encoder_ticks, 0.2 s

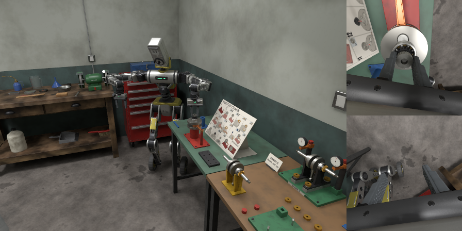R joints 63 80 -63 127 -94 92 -134, 329 -320 133, 0 0 -100, 0 -100 0, 70. L joints 86 46 -71 62 -100 103 26, 547 373 196, 0 0 -100, 21 -98 0, 31. Torso joints 380. Base. Camera 2115 587 850, -90 -22 -39, -23 97 -2
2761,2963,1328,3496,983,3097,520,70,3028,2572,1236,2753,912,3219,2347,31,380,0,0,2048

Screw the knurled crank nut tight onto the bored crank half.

2761,2962,1327,3495,983,3097,520,70,3035,2571,1225,2749,917,3215,2036,15,380,0,0,2048
